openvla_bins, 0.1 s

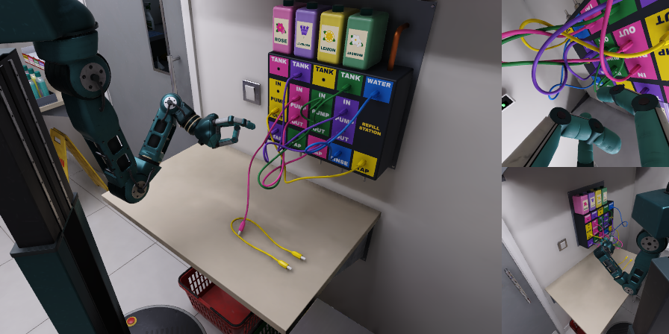R -5 -105 1021, 99 3 -15, 2 -100 -7, 37, tips 0 29 106, 22 13 152, -22 13 152. Base. Camera 1713, -2 -83 -56

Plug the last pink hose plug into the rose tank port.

125 140 130 149 133 135 65 128 128 128 128 128 128 128 128 128 128 128 128
